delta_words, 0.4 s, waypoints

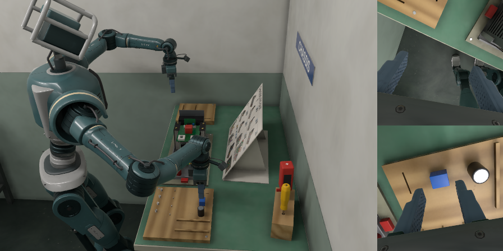R 9 930 1078, 1 100 -1, -11 -1 -99, 42. L -116 780 1698, 0 100 0, 11 0 -99, 84. Base. Camera 995, -2 51 86, 100 4 0

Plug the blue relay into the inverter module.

R left 1 down 48 away 1 tipaway 0 L right 0
